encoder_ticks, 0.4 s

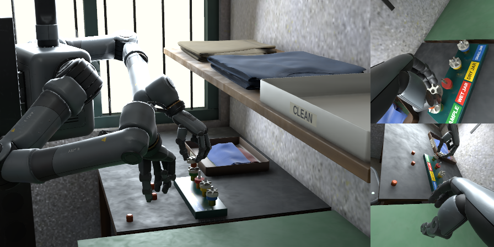R joints -55 21 67 121 -82 98 105, 137 -467 135, -1 -2 -100, 82 58 -2, 46, tips 16 16 124, 26 78 124, 6 78 124, -13 40 66. L joints 94 21 -95 113 48 -54 79, 389 -227 111, -1 0 -100, -63 78 1, 21, tips 17 -28 123, 25 -65 124, 6 -65 124, -14 -42 56. Torso joints 558. Base. Camera -443 -1588 633, 49 83 -26, 86 -51 -1
1427,2288,2813,3425,1112,3162,3244,46,16,16,124,26,78,124,6,78,124,-13,40,66,3121,2289,973,3334,2591,1433,2944,21,17,-28,123,25,-65,124,6,-65,124,-14,-42,56,558,0,0,2048

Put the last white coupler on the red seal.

1427,2288,2813,3424,1112,3162,3244,45,16,15,124,27,79,124,6,78,124,-13,40,66,3122,2275,974,3320,2592,1435,2940,6,18,-39,121,25,-60,123,6,-58,122,-13,-42,56,558,0,0,2048
